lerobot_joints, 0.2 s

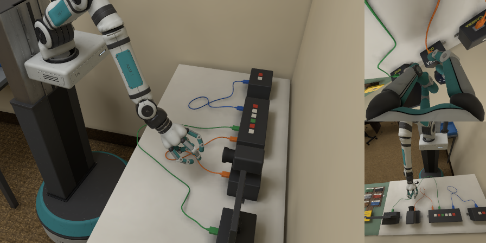R joints 19 45 108 -56 -21 34, 695 -144 113, 66 8 -75, 74 9 67, 49, tips 0 28 100, 22 -7 147, 20 28 147, -20 28 147, -21 -7 147. Torso joints 757. Base. Camera 970 -944 1012, -28 70 -66, 93 37 0
{"j1.pos": 19.4, "j2.pos": 45.4, "j3.pos": 107.8, "j4.pos": -56.0, "j5.pos": -20.8, "j6.pos": 33.9, "grip.pos": 31, "thumb_x.pos": 0.0, "thumb_y.pos": 28.0, "thumb_z.pos": 100.2, "index_x.pos": 21.6, "index_y.pos": -7.3, "index_z.pos": 147.0, "middle_x.pos": 20.1, "middle_y.pos": 28.2, "middle_z.pos": 147.0, "ring_x.pos": -20.4, "ring_y.pos": 28.0, "ring_z.pos": 146.8, "little_x.pos": -21.4, "little_y.pos": -7.3, "little_z.pos": 147.2, "t1.pos": 757.4, "forward.pos": 0.0, "left.pos": 0.0, "turn_left.pos": 0.0}

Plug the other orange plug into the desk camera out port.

{"j1.pos": 19.8, "j2.pos": 41.7, "j3.pos": 109.9, "j4.pos": -71.1, "j5.pos": -16.8, "j6.pos": 48.5, "grip.pos": 31, "thumb_x.pos": 0.0, "thumb_y.pos": 27.5, "thumb_z.pos": 100.0, "index_x.pos": 21.5, "index_y.pos": -8.0, "index_z.pos": 146.8, "middle_x.pos": 20.2, "middle_y.pos": 28.2, "middle_z.pos": 146.9, "ring_x.pos": -20.1, "ring_y.pos": 27.3, "ring_z.pos": 146.8, "little_x.pos": -21.1, "little_y.pos": -8.0, "little_z.pos": 147.0, "t1.pos": 757.3, "forward.pos": -0.1, "left.pos": 0.0, "turn_left.pos": 0.0}
